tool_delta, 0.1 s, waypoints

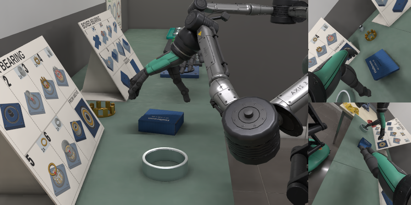R 130 320 1272, 1 100 -1, -33 0 -94, 29, tips 56 104 74, 27 143 96, 5 154 102, -18 145 97, -40 123 85. L 15 320 968, 0 100 1, 96 0 -29, 96, tips 16 23 117, 21 -117 118, 4 -118 119, -13 -118 115, -28 -113 96. Base. Camera 426, 0 32 95, 100 1 0

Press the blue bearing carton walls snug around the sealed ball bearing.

R500500500500500500499t500500500i500499501m499500500r500499500l500500500 L464510476500500501500t500500500i500500501m500500500r500501500l500499499 B500500500
